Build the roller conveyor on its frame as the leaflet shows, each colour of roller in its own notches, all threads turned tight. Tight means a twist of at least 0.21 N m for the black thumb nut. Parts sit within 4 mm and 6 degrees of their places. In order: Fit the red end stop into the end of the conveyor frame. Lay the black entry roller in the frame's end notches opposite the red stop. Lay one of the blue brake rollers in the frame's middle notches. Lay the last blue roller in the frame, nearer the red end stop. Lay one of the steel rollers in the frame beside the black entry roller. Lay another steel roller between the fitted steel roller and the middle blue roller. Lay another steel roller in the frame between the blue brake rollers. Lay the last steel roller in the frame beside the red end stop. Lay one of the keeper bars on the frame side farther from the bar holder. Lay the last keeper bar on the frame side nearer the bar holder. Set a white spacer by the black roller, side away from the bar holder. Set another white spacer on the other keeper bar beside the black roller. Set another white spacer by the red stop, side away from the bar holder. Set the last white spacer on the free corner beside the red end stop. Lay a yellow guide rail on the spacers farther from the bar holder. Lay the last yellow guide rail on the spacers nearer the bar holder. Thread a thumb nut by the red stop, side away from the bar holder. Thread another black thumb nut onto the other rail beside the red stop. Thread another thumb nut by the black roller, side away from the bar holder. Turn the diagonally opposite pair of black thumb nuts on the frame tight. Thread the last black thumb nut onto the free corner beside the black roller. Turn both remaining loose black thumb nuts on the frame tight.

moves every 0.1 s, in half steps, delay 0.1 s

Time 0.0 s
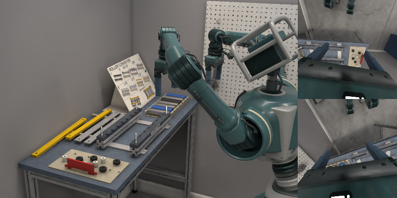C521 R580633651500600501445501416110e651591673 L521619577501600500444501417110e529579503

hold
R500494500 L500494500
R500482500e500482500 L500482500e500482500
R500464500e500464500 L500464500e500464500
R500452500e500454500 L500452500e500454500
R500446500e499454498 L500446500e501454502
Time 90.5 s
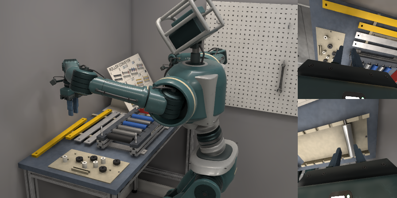C521 R544688769502600500540499592038e598618720 L421660617500600500541500591026e446600546

R504512507
R501506502
hold
hold
R500502500
R499518498
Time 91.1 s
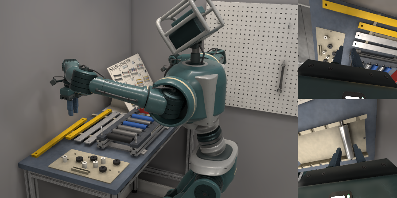C521 R545689770502600500540499592038e597619720 L421660617500600500541500591026e446600546

R499536498
R499546498
R500544500
R502534499
R500522500
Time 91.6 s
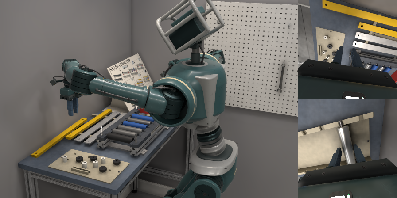C521 R545699770502600500540499592038e596620720 L421660617500600500541500591026e446600546

R500512500
R500506500
hold
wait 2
R500500500500500500462
hold
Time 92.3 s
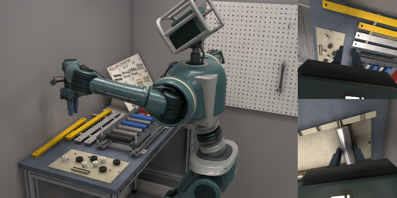C521 R545701770502600500540499592038e595621721 L421660617500600500541500591026e446600546

hold
R499500498
R498490496
R495470491
R487458477
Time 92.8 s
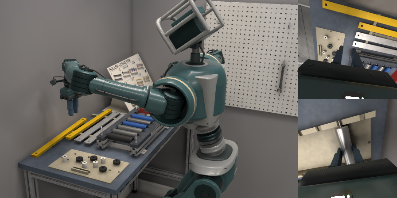C521 R545701770502600501540499592031e595620721 L421660617500600500541500591026e446600546

R481462458
R470470437
R460472419
R456470408
R456470403
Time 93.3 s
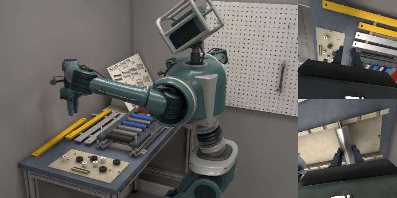C521 R537691754502600501540499592031e600617718 L421660617500600500541500591026e446600546

R454468404
R453470403
R453470403
R453470403
R453470403
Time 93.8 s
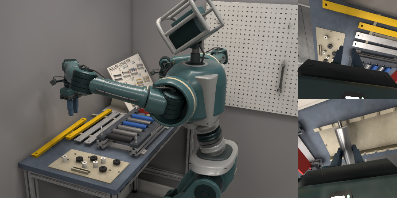C521 R526684731501600501540499592031e599617719 L421660617500600500541500591026e446600546

R453470403
R451468403
R451470403e432516522
R453472403
R453474403
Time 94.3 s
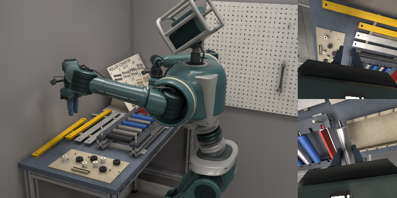C521 R512675702501600501540499592031e581622724 L421660617500600500541500591026e446600546

R457498410
R463534425
R476558449
R490562474
R498548492
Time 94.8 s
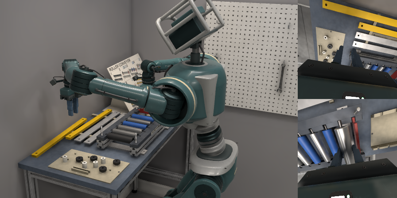C521 R503680683501600501540499592031e565628725 L421660617500600500541500591026e446600546

R500530500
R500514500
R500506500
hold
hold
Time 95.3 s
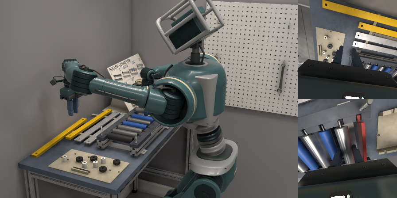C521 R503687682501600500540499592031e565631725 L421660617500600500541500591026e446600546

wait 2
R501502502
R501506502
R501508502501502502500
R500508500
R500508500
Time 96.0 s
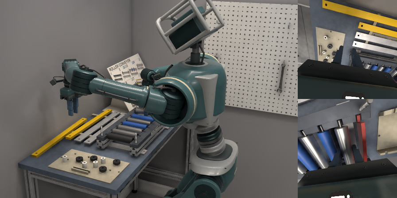C521 R503689683500600501541499591031e566632725 L421660617500600500541500591026e446600546

R500508500
R500510500
R500510500
R500508500
R500508500
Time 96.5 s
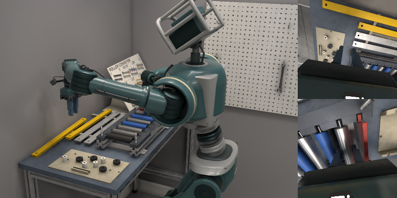C521 R503692683500600501540499591031e566633724 L421660617500600500541500591026e446600546

R500508500
hold
hold
R500500500500500500500
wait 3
R500500500500500500510
R500500500500500500507
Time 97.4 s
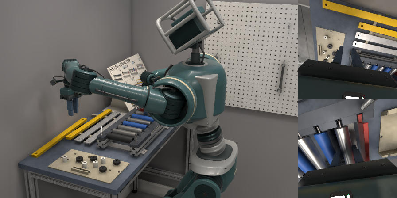C521 R503693683500600501540499591031e565633724 L421660617500600500541500591026e446600546

hold
hold
R500498500
R500482500
R498460501
R491438509
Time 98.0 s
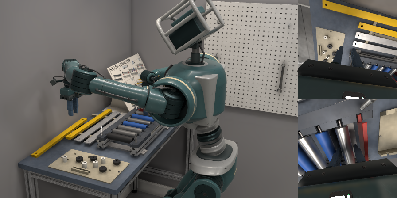C521 R503690683500600501540499591038e565632724 L421660617500600500541500591026e446600546

R482426521
R465428540
R450438558
R441446567
R438448571
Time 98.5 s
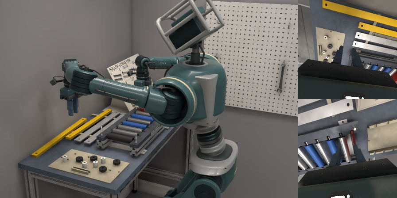C521 R494672693500600500541499591038e562628725 L421660617500600500541500591026e446600546

R438446571
R440446570
R446454564503502501500
R455460555
R464468543
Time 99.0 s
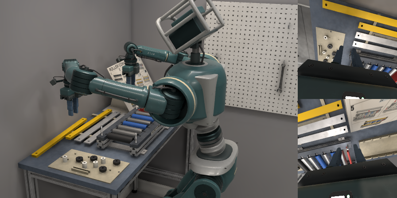C521 R478658712501600501541499591038e549623723 L421660617500600500541500591026e446600546

R472476532e475474496
R476482527e480470497
R478482526e483476494
R478484526
R478488526
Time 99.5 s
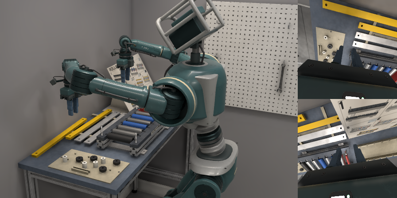C521 R471653719501600501542498591038e543617722 L421660617500600500541500591026e446600546

R479492523
R482500521
R489504513
R494504506
R498504501
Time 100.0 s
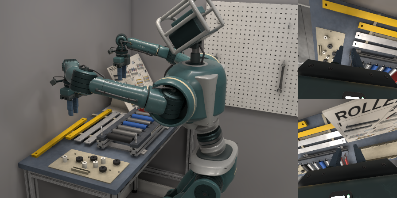C521 R467652724501600502542498591038e539617720 L421660617500600500541500591026e446600546

hold
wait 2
B500499500
B499496500
B498490500
B497484500
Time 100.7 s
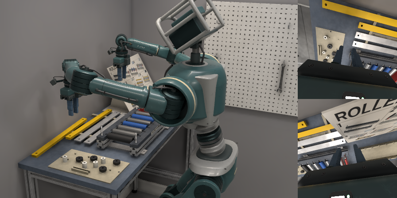C521 R468653724501600502542498591038e541617722 L421660617500600500541500591026e447600547

B496479500
B495474500
B495470500
B494467500
B493465500
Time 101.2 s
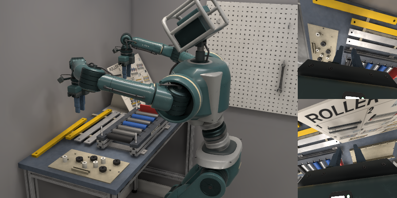C521 R475653735501600502542498591038e549617734 L429660628500600500541500591026e455600559

B493464500
B493464500
B494464500
B494465500
B494468500
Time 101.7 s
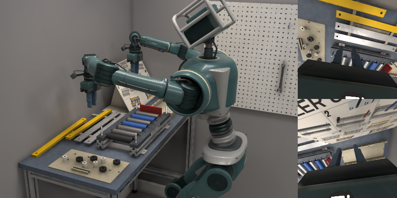C521 R485653750501600502542498591038e558617747 L439660643500600500541500591026e464600572

B494472500
B496476500
B497481500
B498486500
B498491500
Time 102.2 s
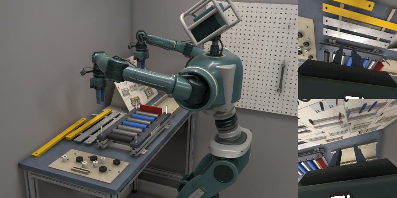C521 R494653763501600502542498591038e567617760 L447660656500600500541500591026e473600586

hold
hold
hold
hold
hold
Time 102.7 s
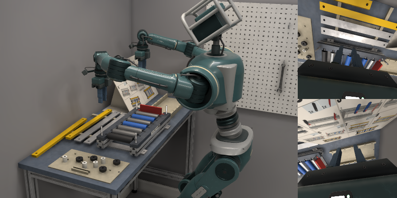C521 R495653764501600502542498591038e567617761 L448660657500600500541500591026e474600586

hold
hold
L500504500500508500520
L501506502500518500500
L502510504500526500500
L500510504500532500500
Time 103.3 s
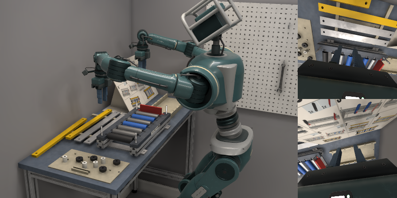C521 R495653764501600502542498591038e567617761 L448661657500600500549500587042e474601586

L500512504500536500500
L502514504500538500500
L502514504500538500500
L500512504500536500500
L500512504500536500500
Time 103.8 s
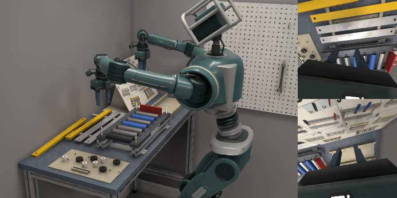C521 R495653764501600502542498591038e567617761 L449664658500600500575500566046e473603587

L502514504500538500500
L502514504500538500500
L503514505500538500500
L501512506500536500500
L500512504500536500500
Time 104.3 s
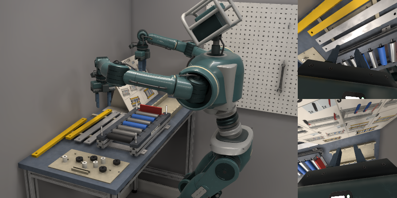C521 R495653764501600502542498591038e567617761 L449668660500600500593500536046e473606588

L502514504500536500500
L502514504500538500500
L500512504500538500500
L500512504500538500500
L502514504500538500500
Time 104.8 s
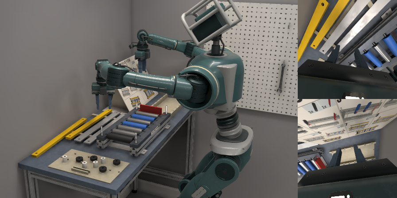C521 R495653764501600502542498591038e567617761 L449671661500600501600500503046e472609589

L503514505500536500500
L503514505500536500500
L500512504500536500500
L499510503499530498500
L501508502499524498500
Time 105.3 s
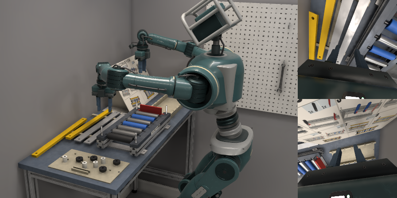C521 R495653764501600502542498591038e567617761 L450675662500600501595500469046e472611590

L501506502500516500500
L501504502501510502500
L500502500500506500500
hold
hold
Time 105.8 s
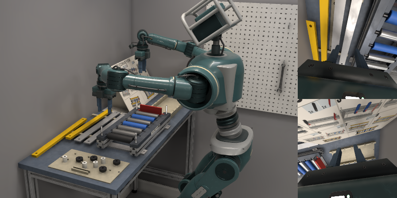C521 R495653764501600502542498591038e567617761 L450676662500600500591500458046e472612590

hold
L506522511
L510548522
L516570532e503530535
L517576534502498499500e504534537
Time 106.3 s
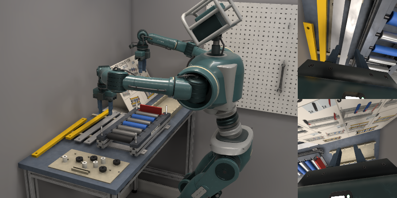C521 R495653764501600502542498591038e567617761 L451681664501600500591499458046e472614593

L515572531
L510562522
L505544513
L502530504
L500516500
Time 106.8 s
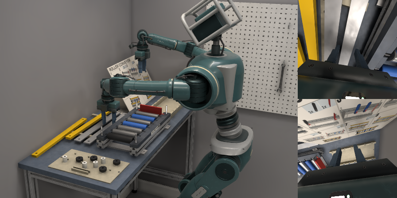C521 R495653764501600502542498591038e567617761 L454698671502600501591499459046e473623601

L500508500
hold
hold
hold
L500500500500500500460
L500500500500500500460
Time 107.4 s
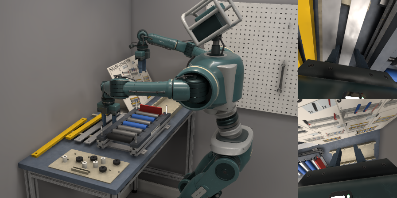C521 R495653764501600502542498591038e567617761 L454700671501600501591499459046e474624601

L500500500500500500460
L500500500500500500464
hold
hold
L500486500
L500462500
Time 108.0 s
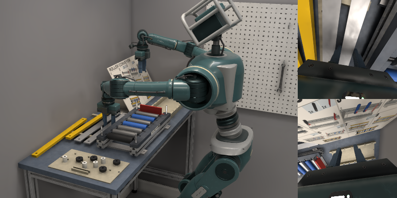C521 R495653764501600502542498591038e567617761 L454700671502600501591499459035e474624601

L500432500
L502410499
L511400494
L525398488
L549414477
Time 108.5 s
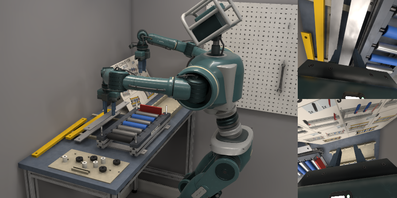C521 R495653764501600502542498591038e567617761 L457677670501600501591499459035e473612596

L572440465
L589468458497500499500e500466454
L597486456
L600498454
L600502454
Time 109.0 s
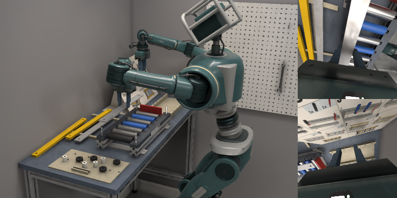C521 R495653764501600502542498591038e567617761 L480669659501600500591499459035e473604585

L591502459
L581500465
L566500470e502492492
L554502477e503490496
L546502479e502492499
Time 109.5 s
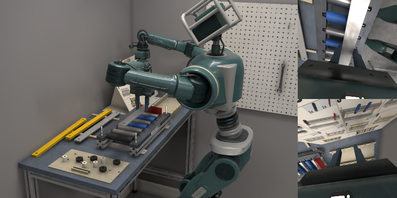C521 R495653764501600502542498591038e567617761 L500669650501600500591499459035e473602580

L544504480e501498502
L542506481e501498502
L540510482
L529510486
L517512493
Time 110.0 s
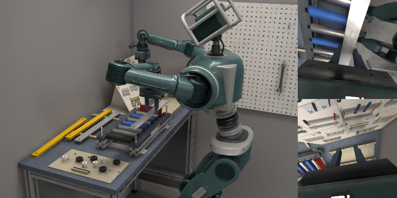C521 R495653764501600502542498591038e567617761 L510671646501600500591499459035e473602581

L506508499
L502504499
hold
L500500500
hold
hold
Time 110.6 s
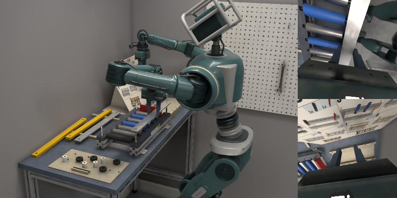C521 R495653764501600502542498591038e567617761 L511673645501600500591499459035e473603581

hold
L500500500
L500504500
L500508500
L500510500502500499500
L500510500
L499510498
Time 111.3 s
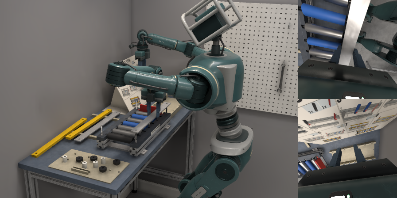C521 R495653764501600502542498591038e567617761 L511674646502600501591498459035e473604581

L500510500
L500510500
L500510500
L500508500
L500508500
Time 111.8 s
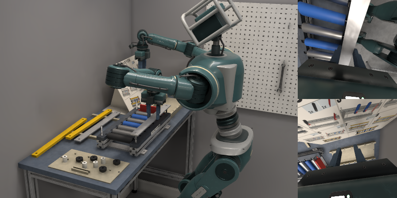C521 R495653764501600502542498591038e567617761 L511677645502600500591498459035e473606581

L500510500
L500510500
L500510500
L500510500
L500510500
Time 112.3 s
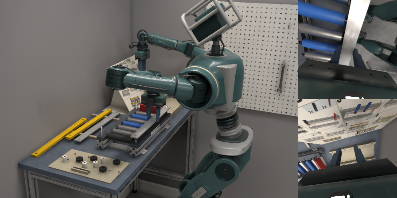C521 R495653764501600502542498591038e567617761 L511680645502600500591498459035e472608582

L500508500
L500508500
L500510500
L500510500
L500510500
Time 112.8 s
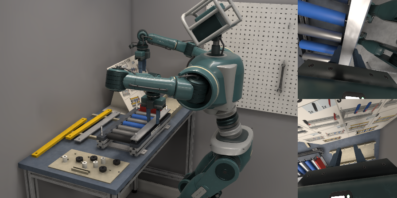C521 R495653764501600502542498591038e567617761 L511683646502600501591498459035e472610583

L500508500
L500508500
L500508500
L500508500
hold
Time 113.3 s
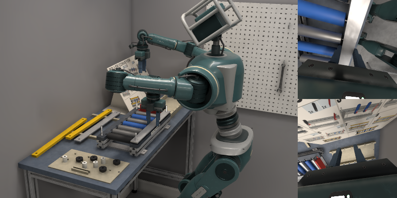C521 R495653764501600502542498591038e567617761 L511686645502600501591499459035e472611583

hold
hold
L500500500500500500511
hold
hold
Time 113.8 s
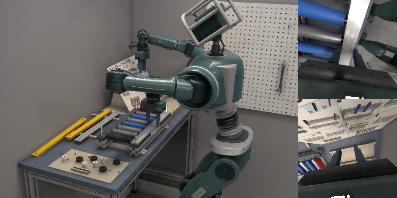C521 R495653764501600502542498591038e567617761 L511687646502600501591498459046e472611583

hold
L497490499
L494472501
L481468506
L461478512e502482487
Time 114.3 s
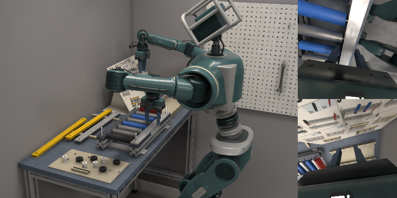C521 R495653764501600502542498591038e567617761 L509682646502600501591499459046e472609582

L439488518
L420490526
L408488528
L400488530
L399488533
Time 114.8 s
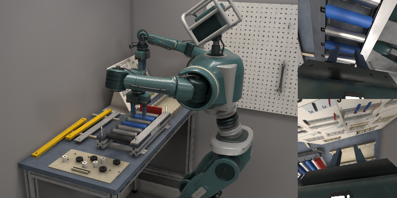C521 R495653764501600502542498591038e567617761 L487679652502600501591498459046e472608579

L399488533499500503500
L399488533e499500528
L398488531e500496534
L406490529
L416490526
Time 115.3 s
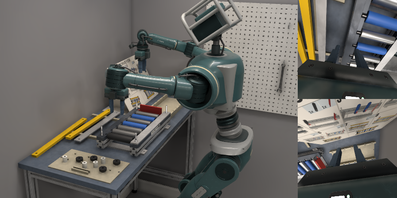C521 R495653764501600502542498591038e567617761 L461676661502600500591499459046e472609587

L432492522
L446494518
L454496516
L458498514
L458500512
